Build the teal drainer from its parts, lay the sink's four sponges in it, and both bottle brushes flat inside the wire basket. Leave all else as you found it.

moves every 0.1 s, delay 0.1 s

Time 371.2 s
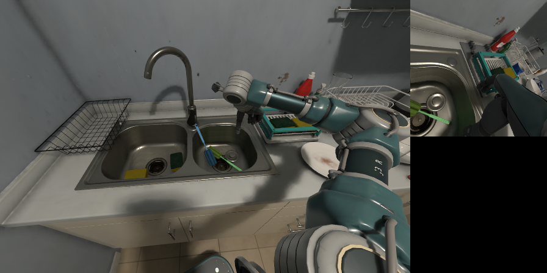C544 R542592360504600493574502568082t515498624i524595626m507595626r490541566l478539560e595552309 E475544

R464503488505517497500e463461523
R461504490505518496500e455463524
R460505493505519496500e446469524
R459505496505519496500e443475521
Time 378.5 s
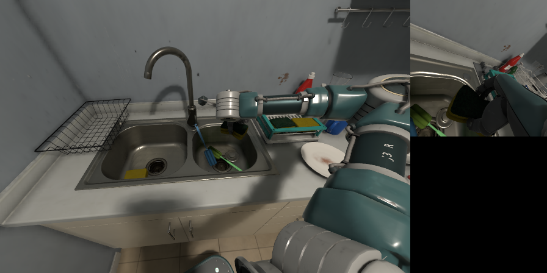C544 R535594364510598515552482583040t515513624i524569626m507568626r490541560l478540554e594539307 E475544

R553490516501489499500
R551490520501489499500t500510499
R551490521501489499500t500509499
R550491521500489499500i500496499r500500501l501500501
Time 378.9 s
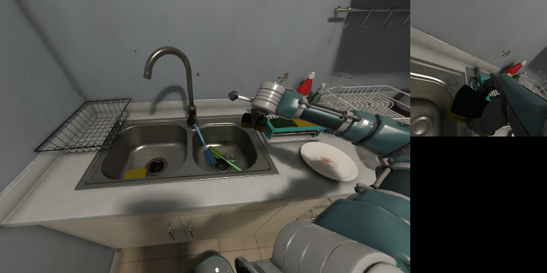C544 R557590371507598517538481591040t515513625i524569626m507568626r490541560l478540554e610554289 E475544

R550490521501489500500t500508499m500496499
R550490521501489500500r500500502
R551490521501489499500t501510499i500495499r500500501
R551490521501488499500t501513499i499494499m499494498r500500499e501508495
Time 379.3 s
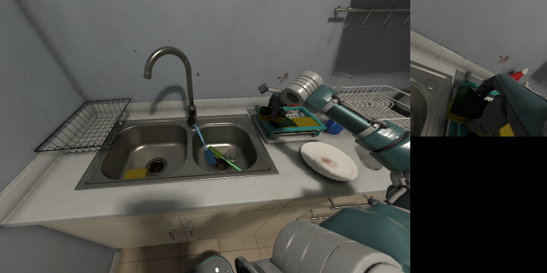C544 R578586380504598519523481595042t515512625i524569626m507568626r490541561l479540555e614562279 E475544

R550490521501488500500t501514499r500501498l500501498e500504499
R550490521501489500500r500500497e498498505
R549491521501489499500t501512499r500501498
R547491521501489499500t500509499i500496499m500496499
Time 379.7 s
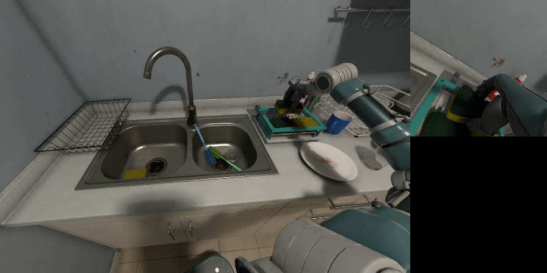C544 R600583390501598519507481598039t515514625i524568626m506567626r490542559l479541554e614563278 E475544

R540496517501491499500t500508499r500500501l500500501
R528504511501493499500t500507499i500497499m500497499r500499502
R516507505501496499500r500499503l500499502
R507503501
